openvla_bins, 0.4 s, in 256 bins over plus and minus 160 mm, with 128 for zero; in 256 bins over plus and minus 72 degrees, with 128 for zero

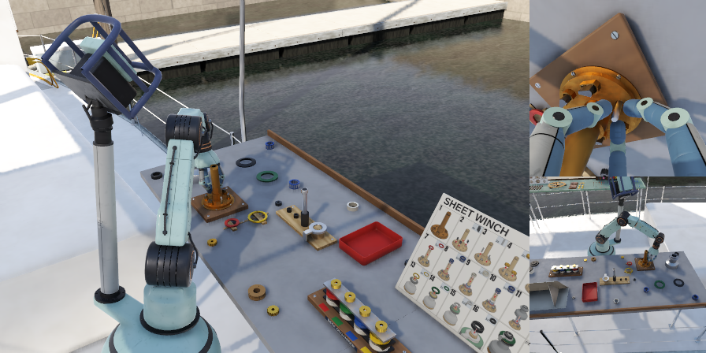R -198 45 1763, 17 94 28, 52 -33 79, 16, tips 0 -16 146, 14 8 146, -14 8 146. Base. Camera 941, -5 -87 -49

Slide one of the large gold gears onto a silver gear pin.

112 109 126 128 127 126 105 128 110 128 143 137 128 114 136 128 128 128 128
